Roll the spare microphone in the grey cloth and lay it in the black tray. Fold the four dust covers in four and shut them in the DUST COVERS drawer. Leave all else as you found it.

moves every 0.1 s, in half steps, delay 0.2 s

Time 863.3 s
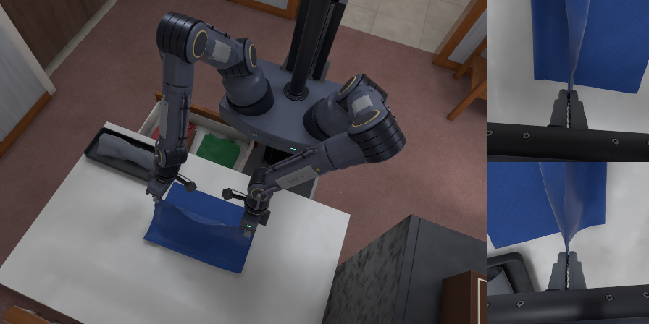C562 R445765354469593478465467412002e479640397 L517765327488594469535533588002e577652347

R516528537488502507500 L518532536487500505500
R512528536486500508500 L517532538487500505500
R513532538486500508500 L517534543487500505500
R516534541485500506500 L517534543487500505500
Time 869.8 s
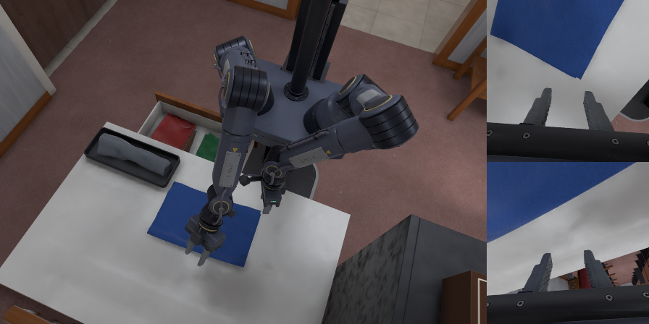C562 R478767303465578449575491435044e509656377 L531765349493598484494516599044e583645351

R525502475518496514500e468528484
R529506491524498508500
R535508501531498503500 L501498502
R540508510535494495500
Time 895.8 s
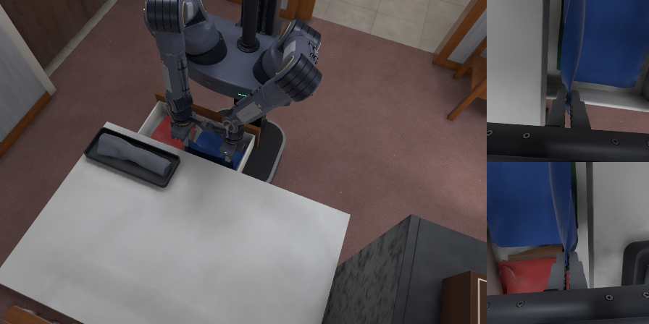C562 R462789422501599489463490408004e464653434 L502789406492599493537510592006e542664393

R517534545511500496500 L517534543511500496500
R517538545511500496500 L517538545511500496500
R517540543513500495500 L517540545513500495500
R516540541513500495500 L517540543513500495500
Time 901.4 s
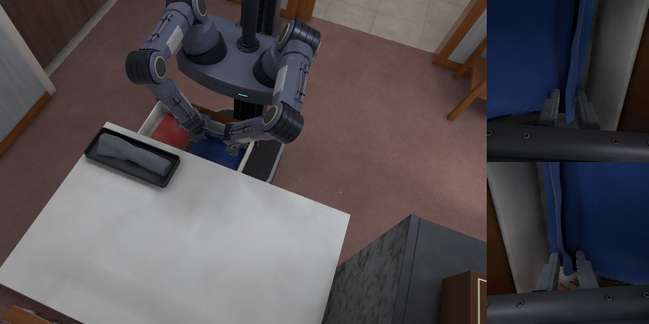C562 R476817450518593532466536413022e441689423 L510817436509593536535463586019e539700384

R504500509504500499500 L504500511502500499500
R504500509504500499496 L504500511504500499497
R504500511 L504498509504500499500
R504498509502500499500 L503498507
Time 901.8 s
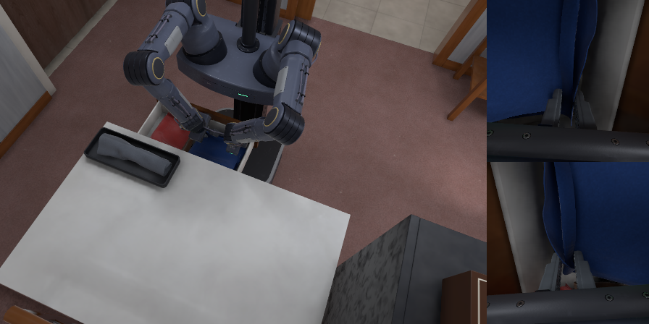C562 R477818451519592534466539414013e440691423 L511818438510592538534461585013e539701384

R503492507502500499500 L503492507502500499500
R501484504 L501484504e512494498
R499480503 L501480502
R500476500 L500478500
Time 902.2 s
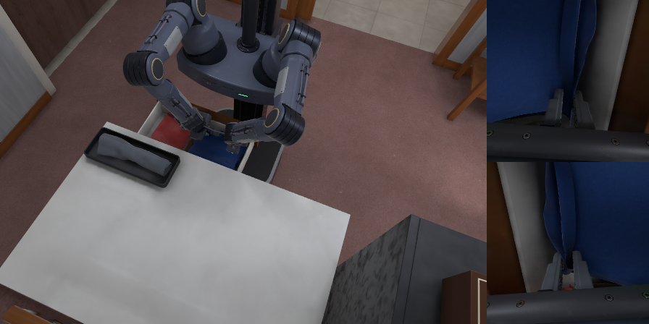C562 R478817453520591536466541415013e440690423 L511817439510591540534459585013e540700384

R496470495496500501500 L498470494496500501500
R493458488493500503500 L496458484493500503500
R490452485491500504500 L495452482491500504500
R489450483491500504500 L495450481491500504500
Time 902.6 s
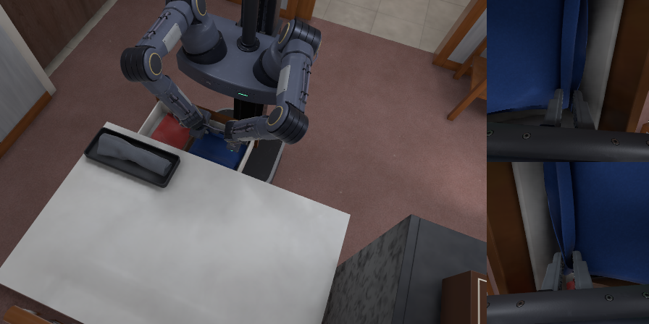C562 R477811452519592534466539414013e440683424 L511811438510592539534461585013e541694384

R489454483491500504500 L495452481491500504500
R489452483491500504504 L497452480491500504504e518448508
R486452482491500504500 L498452479489500504500e521450511
R485452482489500504506 L498452477489500504506e520448514
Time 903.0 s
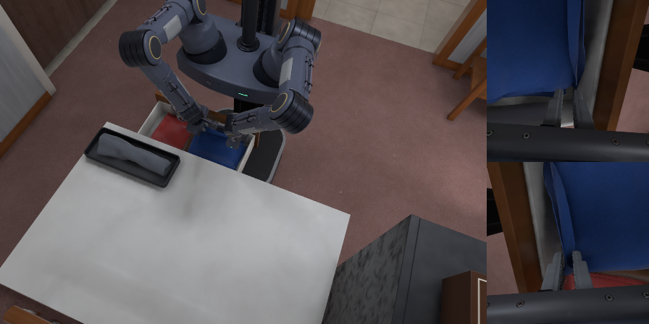C562 R475802448517595528465532412013e441670428 L510801434507594532535467588013e543682386

R484450481487500505500 L496450474489500504500e519444516
R484450481487500505503 L498450473489500504505e520446518
R484452481490500506500 L500452477487500505500e522448517
R485454482490500506500 L498454477489500504500e522452517
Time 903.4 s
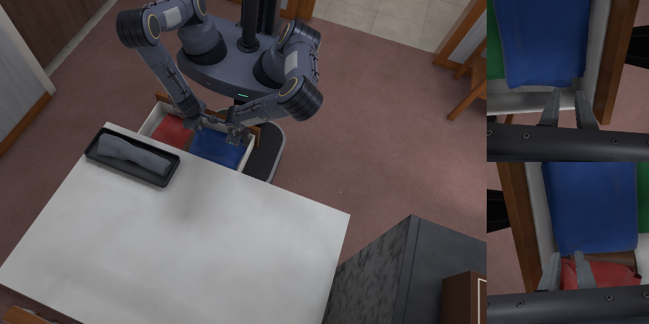C562 R472792444514597520464524410022e442658434 L510791429504597525536475590022e547671389

R489470489 L499470485493500503500e513470512
hold
hold
hold
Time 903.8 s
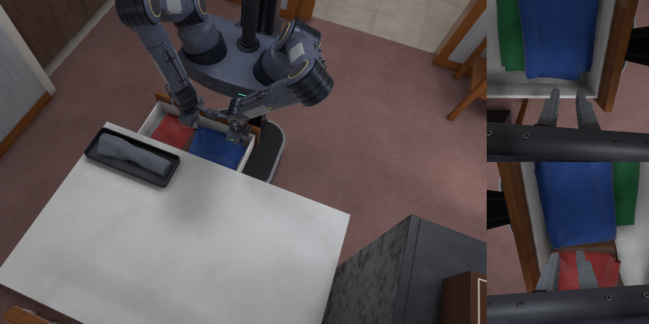C562 R469784441511598514463517409022e442651439 L509784425501598518537483591022e550664392

L487522510494500502517
L472546517486500503534
L465560520484500504500e401536504
L470556516484500504540e418546504
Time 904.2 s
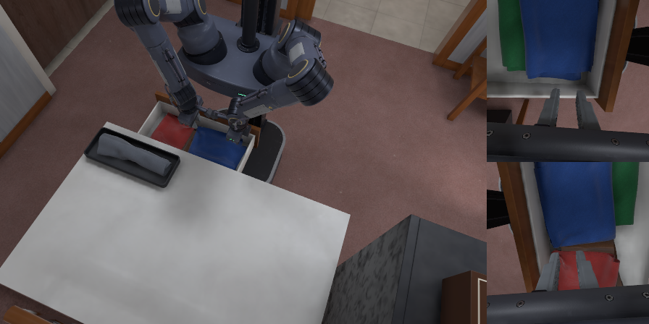C562 R469784441511598514463518409022e442651439 L508787425501599516537485592022e542666392

L478558511482500505540e440560495
L485556506484500504500
L491562504490500502500
L497566503495500498500
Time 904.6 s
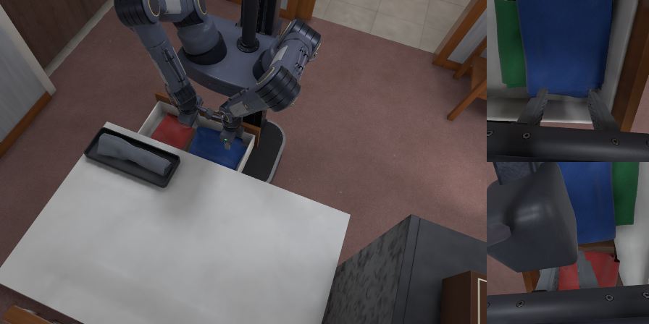C562 R469784441511598514463518409022e442651439 L502799428498600504537497593069e529677391

L501560502497500497500
L502552499497500497500
L502540499
L501528502
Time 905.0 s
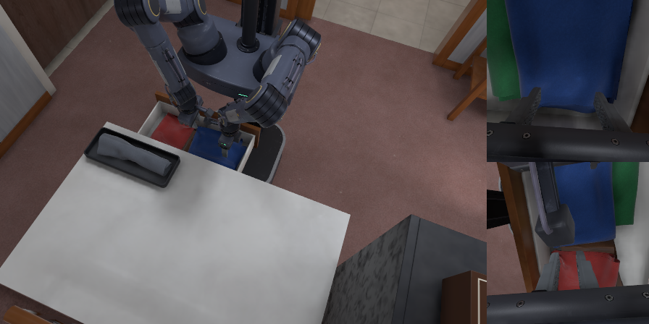C562 R469784441511598514463518409022e442651439 L501812428500600501537500593073e524691390

L501518502
L501516502
L500512500
L500506500
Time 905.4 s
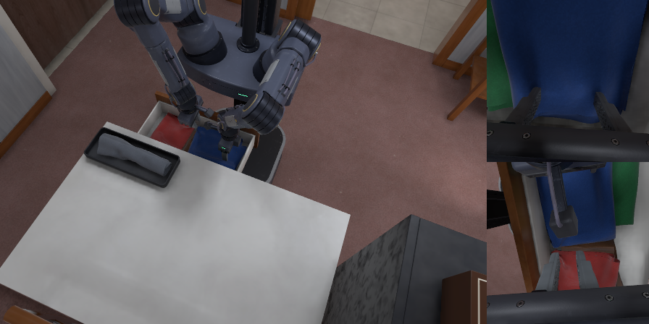C562 R469784441511598514463518409022e442651439 L501818428500600500537500593073e524696389

L501502502
hold
hold
hold
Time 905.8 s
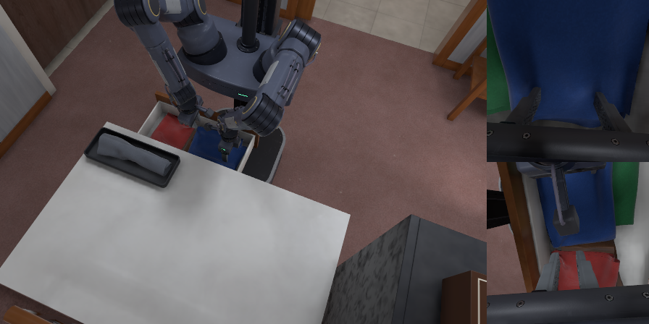C562 R469784441511598514463518409022e442651439 L501819428500600500537500593073e524697389

L502498499
L502498495
L503500492
L503500492
L504500494
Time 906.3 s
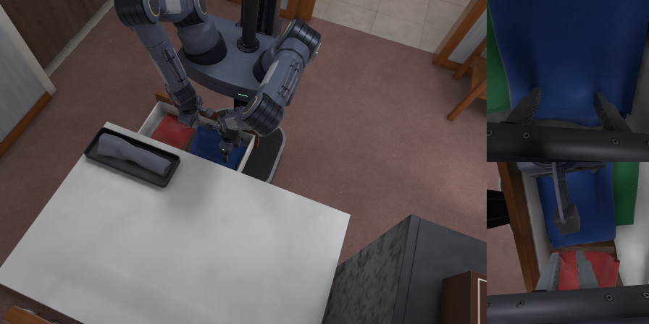C562 R469784441511598514463518409022e442651439 L502819427500600500537500593073e524696389

L503498492
L503498492
L503498492
L503500497
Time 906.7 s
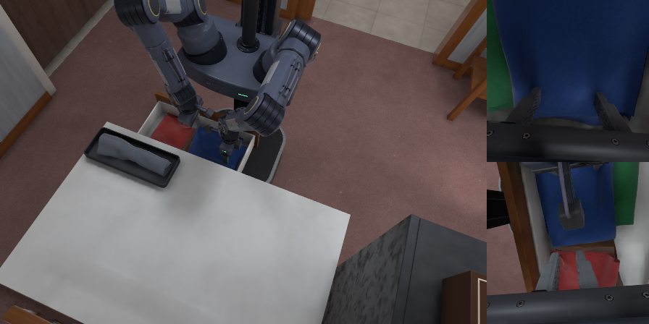C562 R469784441511598514463518409022e442651439 L502819426500600500537500593073e525696389

L502500499
hold
hold
L503492501
L504486500
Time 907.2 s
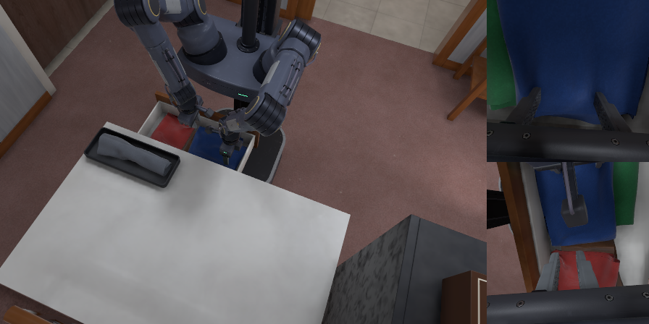C562 R469784441511598514463518409022e442651439 L502819425500600500537500593073e525695389

L512486498502500506500
L522494496505500513500
L531498492506500517500
L530498495506500515500
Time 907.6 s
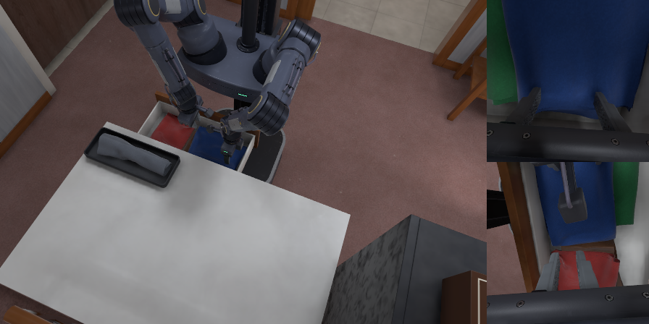C562 R469784441511598514463518409022e442651439 L505817424496600502537500593073e531694387

L520502497504500509500
L506506500
L500508500
L498506501
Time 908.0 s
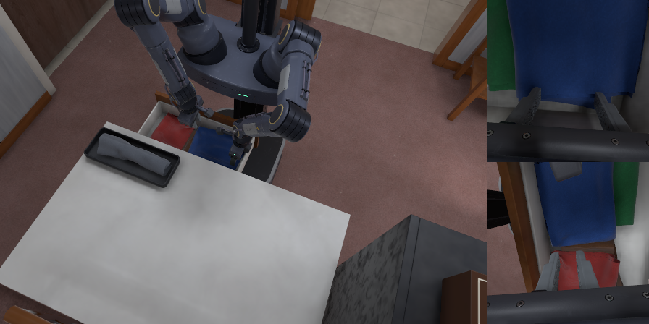C562 R469784441511598514463518409022e442651439 L509818423489599505537500593073e543696384

L501506502
L501506502
L501504502
hold
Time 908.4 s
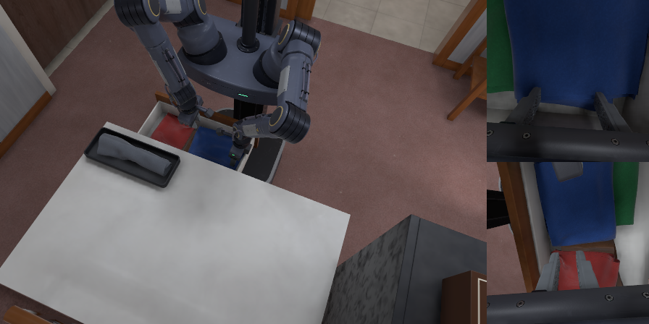C562 R469784441511598514463518409022e442651439 L509819423489599505537500593073e542698384

hold
L501500497
L502500495
L503500492
L503498492
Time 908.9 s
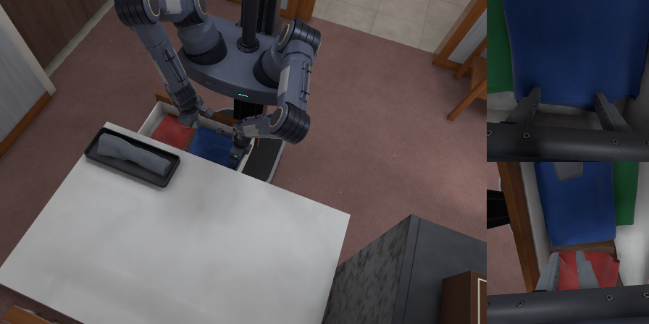C562 R469784441511598514463518409022e442651439 L509820423489599505537500593073e543698384

L502498493
L502498493
L503500492
L503500492
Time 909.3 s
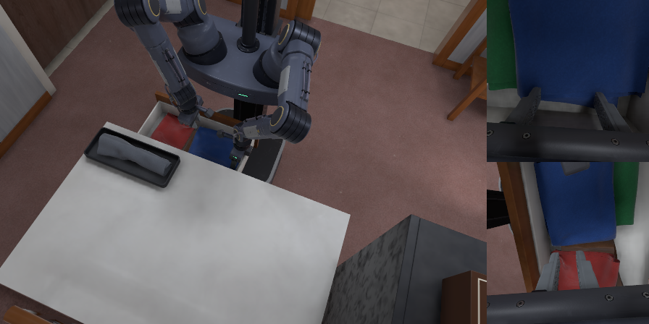C562 R469784441511598514463518409022e442651439 L509820421489599505537500593073e543697384

hold
hold
hold
L500464500
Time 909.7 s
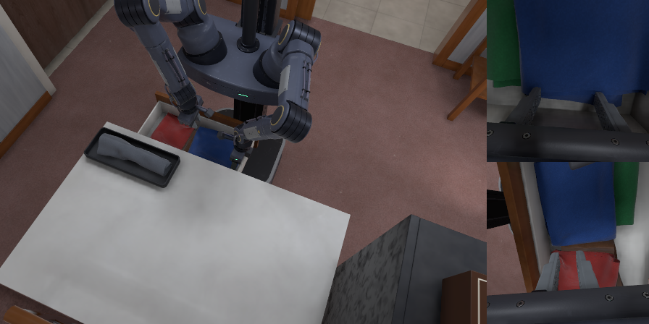C562 R469784441511598514463518409022e442651439 L510820420489599505537500593073e543696384

L500428500e490420513
R501498502 L499410503e486398520
L501416504e489402526
L503418503e491400533
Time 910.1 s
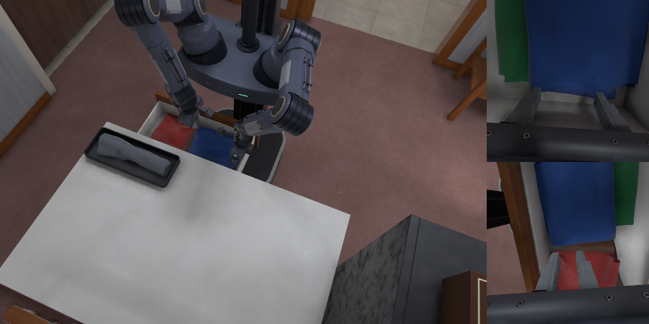C562 R469784441511598514463518409022e442651439 L510809419489599504537500593073e542684386

L505422502
L510424505
L516426507
L521428509
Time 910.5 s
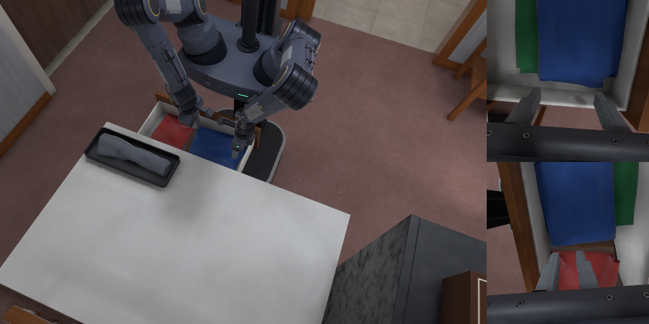C562 R469784441511598514464518409022e442651439 L511792420489599504537500593073e541664393

L521436509
L516460507e491446544
hold
hold
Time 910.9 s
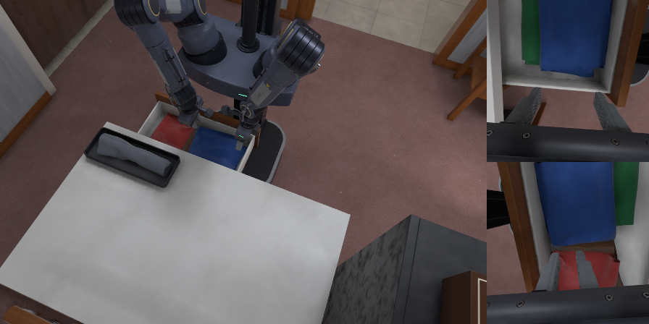C562 R469784441511598514464518409022e442651439 L514780421489599504537500593073e542647404

hold
hold
hold
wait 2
B499503500
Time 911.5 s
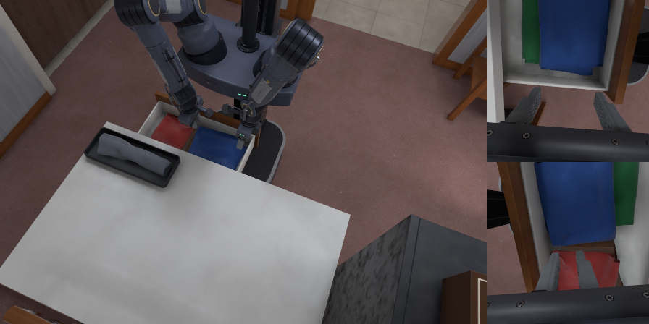C562 R469784441511598514463518409022e442651439 L514780421489599505537500593073e541647405

B495511500
L501500504 B489524500
B483536500
B478546500
B475554500
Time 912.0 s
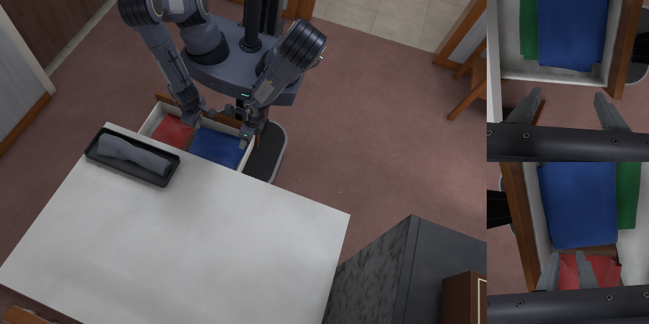C562 R475784441511598514463518409022e452651440 L521780422489599505538500593073e551647405

B473558500
B472561499
B472560499
B475554500
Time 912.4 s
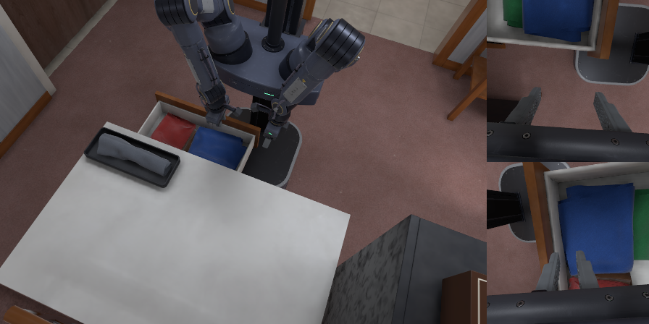C562 R500784443511598514464518409022e477651441 L545780423489599505537500593073e576647407

B479545501
B484536500
L496500501 B489525500
B495511500
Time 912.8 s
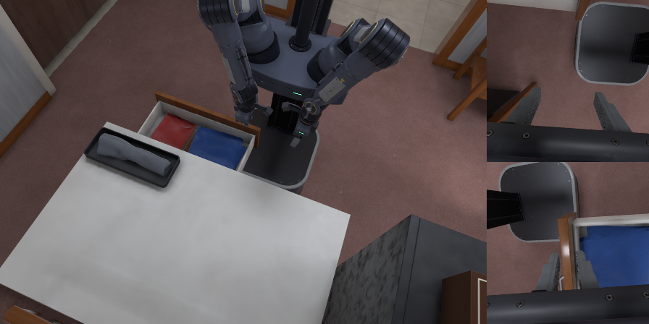C562 R524784444511598514463517409022e498651443 L569780425489599505537500593073e597647408

hold
hold
hold
hold
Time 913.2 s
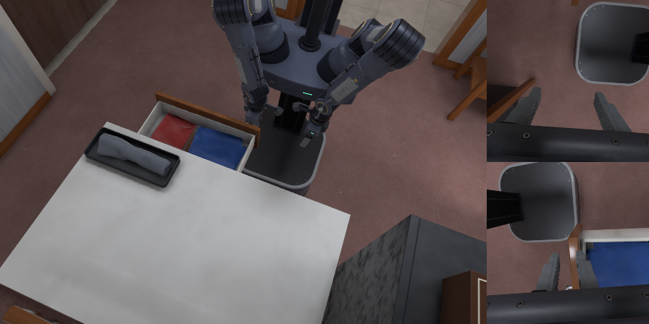C562 R528784444511598514463518409022e501651443 L573780425489599505537500593073e600647408

hold
hold
hold
R456500519494500502500
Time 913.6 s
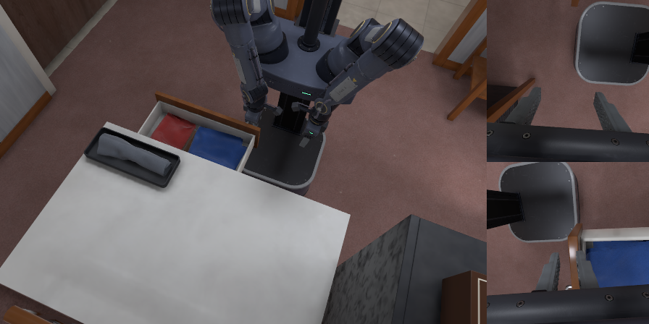C562 R528784444511598514463518409022e501651443 L573780425489599505537500593073e600647408

R411500537491500505503
R391498546490500506500
R395500545490500506504
R403500544490500508500
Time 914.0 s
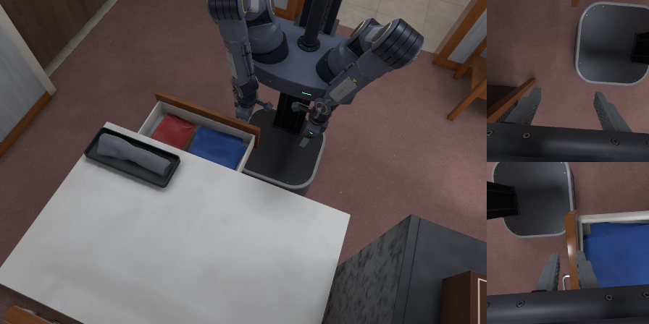C562 R514784450508599510463512408022e497649446 L573780425489599505537500593073e600647408

R410500544490500508500
R415500540488500509500
R425500538488500509500
R436500533490500508500
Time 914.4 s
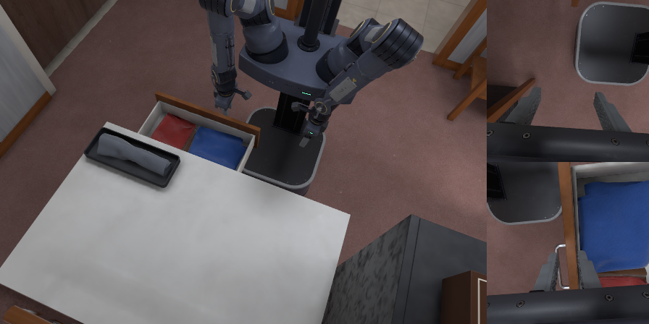C562 R495785458504600502463503407026e493648449 L573780425489599505537500593073e600647408

R446500532490500508504
R455502528490500508500
R469502525488500507500
R479504523482500509500
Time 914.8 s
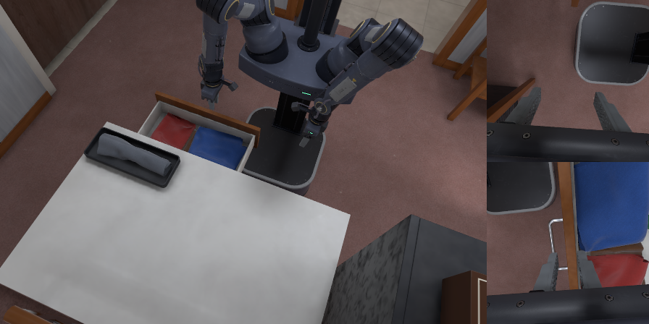C562 R483785465499600495463495407026e493652446 L573780425489599505537500593073e600647408

R485508523475500512500
R491514527471500513500
R493520533468500512500
R497524537468500512500
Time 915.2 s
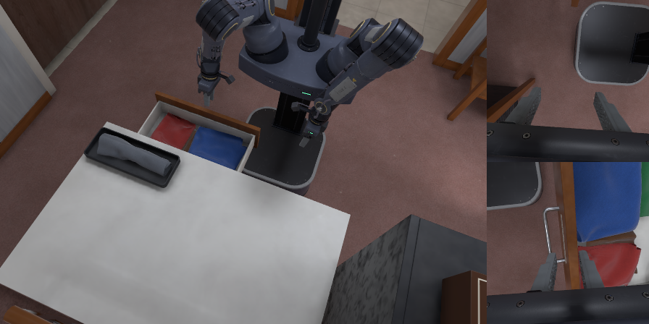C562 R480787469492597479464478410030e490665438 L573780425489599505537500593073e600647408

R500528539468500512503
R504534537468500512500
R503538535468500512500
R506542528468500512500
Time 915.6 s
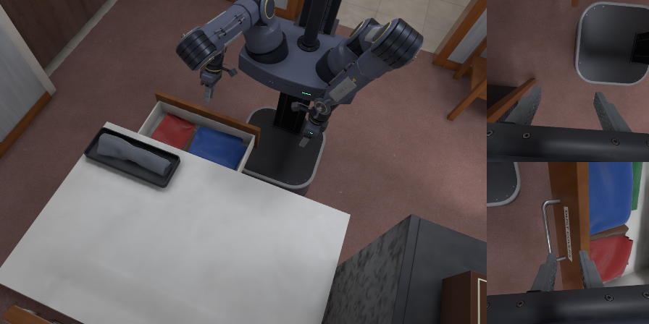C562 R479793477484590459467456416030e471695440 L573780425489599504537500593073e600647408

R508548521468500512500e438636588
R515564511466500513500e438622610
R520572503468502512500e443600619
R514552499479502508500e470564583
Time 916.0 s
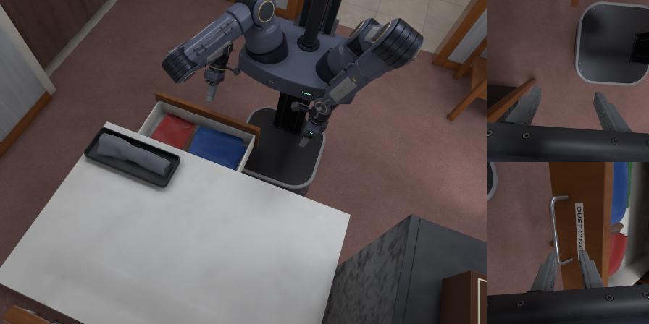C562 R481803481476577441472436428033e457723458 L573780425489599505537500593073e600647408

R506520500e489522532
hold
hold
hold
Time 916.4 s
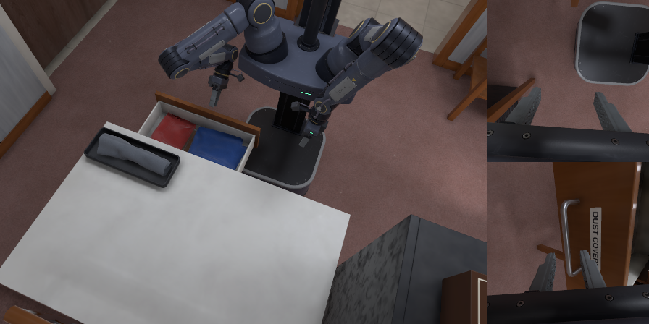C562 R482810481473571434473429435033e453731469 L573780425489599505537500593073e600647408

hold
R495514487e492490507
R490530474500500500497e485482512
R486538465e491486505
R488534468
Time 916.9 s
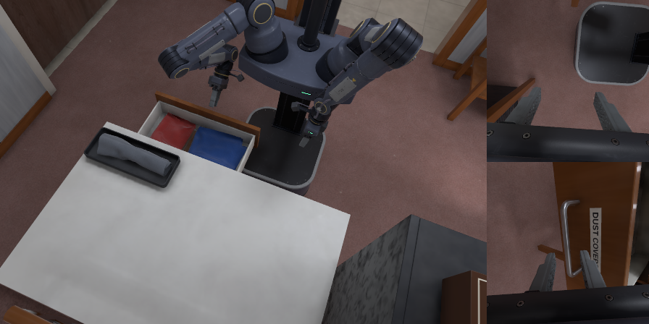C562 R482812479473571434473429435033e451730470 L573780425489599504537500593073e600647408

R493522481
hold
R503500501
hold
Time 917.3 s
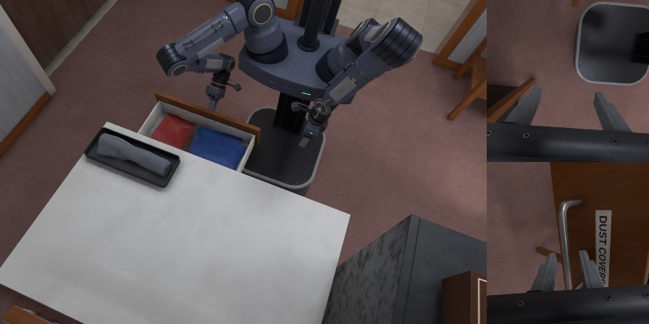C562 R479818474473571434473429435030e452729469 L573780425489599505537500593073e600647408

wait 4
R503498501
hold
hold
hold
R502500499500500500470
hold
hold
R501498502
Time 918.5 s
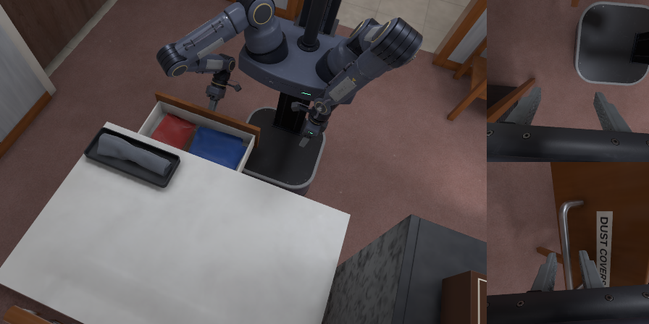C562 R480818474473571435473429434030e452729469 L573780425489599505537500593073e600647408

hold
hold
hold
hold
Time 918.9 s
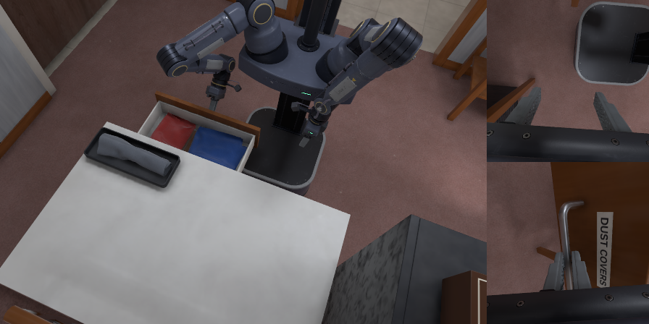C562 R480818474474571435474429434010e452729469 L573780425489599505537500593073e600647408

R499498496
R496498491
R492498479
R489498472
R486498465
R485498461
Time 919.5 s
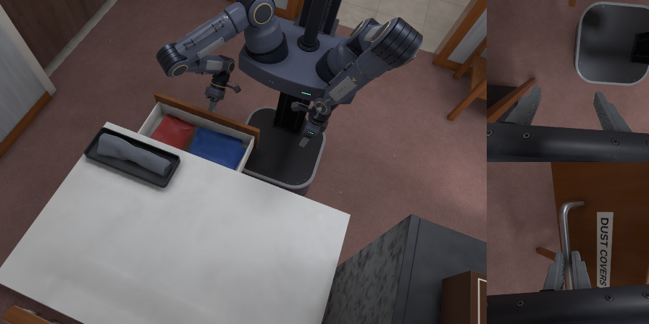C562 R479818471474571435473430434010e452726467 L573780425489599504537500593073e600647408

R481498452
R479498446
R478498442
R477498440
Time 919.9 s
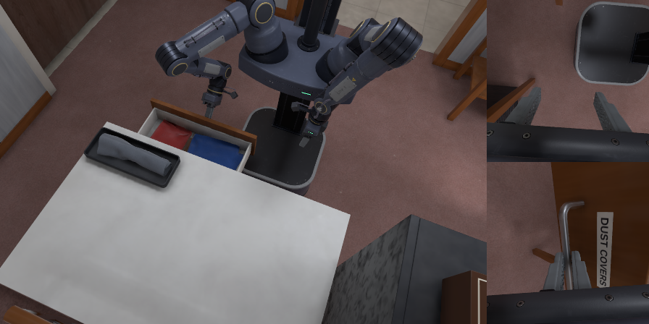C562 R475818462474571435473430434010e453720462 L573780425489599504537500593073e600647408

R476498438
R477498440498500501500
R478498442
R477498440
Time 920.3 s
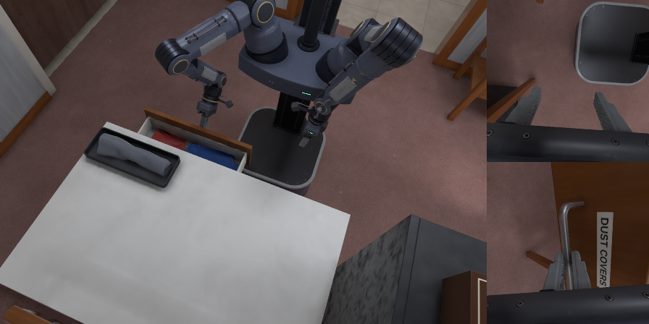C562 R470818450474571435473430434010e455712456 L573780425489599504537500593073e600647408

R478498442
R478498442e507476491
R478498444
R479498446
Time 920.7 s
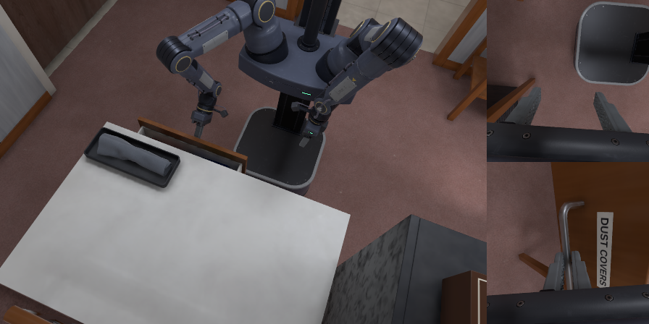C562 R465818437473571435474430434010e457705453 L573780425489599504537500593073e600647408

R481498452
R485498456
R487498462
R489498466
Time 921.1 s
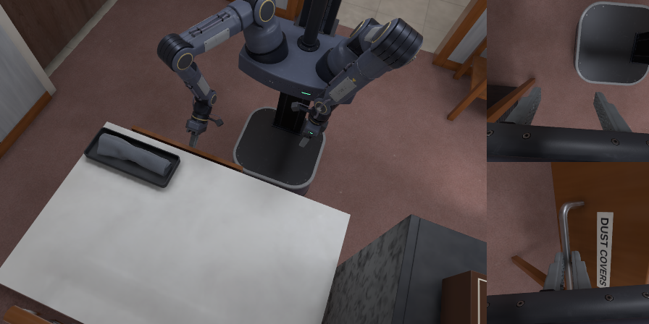C562 R461818427473571435474430434010e459702450 L573780425489599505537500593073e600647408

R491498471
R493498477
R495498482
R496498484
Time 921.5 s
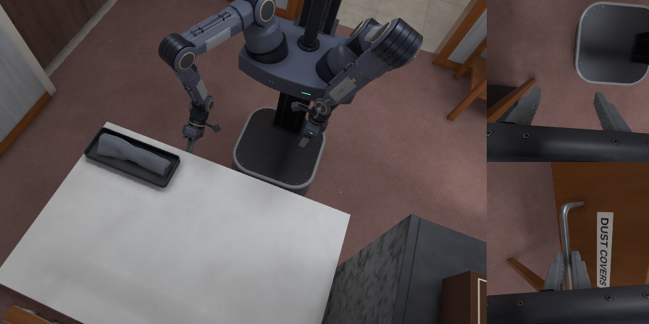C562 R458818421473571435474430434010e461700449 L573780425489599504537500593073e600647408

R498498488
R499498492
R500498496
hold
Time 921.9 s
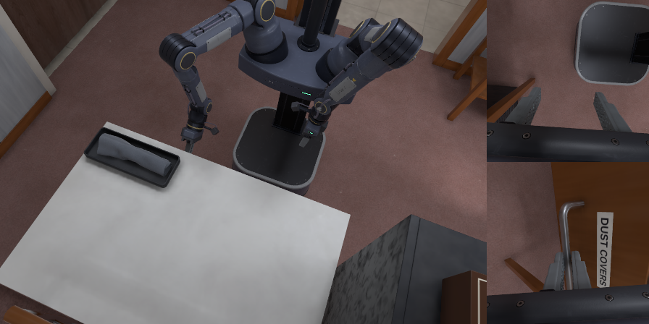C562 R457818419473571435474430434010e461700448 L573780425489599505537500593073e600647408

hold
R501498497
R500498494
R499498492
R498498490
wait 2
